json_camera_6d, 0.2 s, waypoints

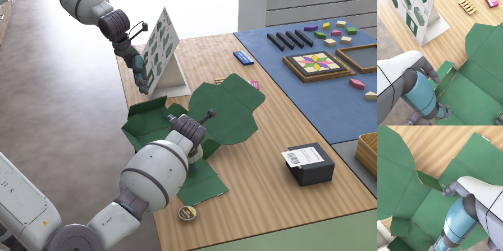R -27 46 1386, -38 -28 88, 36 83 42, 119, tips 21 -24 146, 30 140 148, 3 154 143. L -163 -134 1500, 27 96 -1, -6 1 -100, 39, tips 21 -17 154, 21 -99 155, 8 -54 93. Base. Camera 941, -4 -82 -58
{"right": {"position": [-0.027, 0.046, 1.386], "rotation": [0.852, -0.478, 0.214, 0.361, 0.832, 0.420], "gripper": 0.119, "thumb": [0.021, -0.024, 0.146], "index": [0.030, 0.140, 0.148], "middle": [0.003, 0.154, 0.143]}, "left": {"position": [-0.163, -0.134, 1.500], "rotation": [0.962, -0.268, -0.058, -0.058, 0.007, -0.998], "gripper": 0.039, "thumb": [0.021, -0.017, 0.154], "index": [0.021, -0.099, 0.155], "middle": [0.008, -0.054, 0.093]}, "base": [0.000, 0.000, 0.000]}

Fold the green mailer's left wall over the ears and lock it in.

{"right": {"position": [0.004, 0.076, 1.341], "rotation": [0.852, -0.477, 0.215, 0.359, 0.833, 0.421], "gripper": 0.119, "thumb": [0.021, -0.023, 0.147], "index": [0.030, 0.140, 0.147], "middle": [0.006, 0.142, 0.149]}, "left": {"position": [-0.171, -0.091, 1.482], "rotation": [0.944, -0.147, -0.294, -0.276, 0.132, -0.952], "gripper": 0.038, "thumb": [0.021, -0.016, 0.154], "index": [0.021, -0.099, 0.155], "middle": [0.009, -0.054, 0.092]}, "base": [0.000, 0.000, 0.000]}
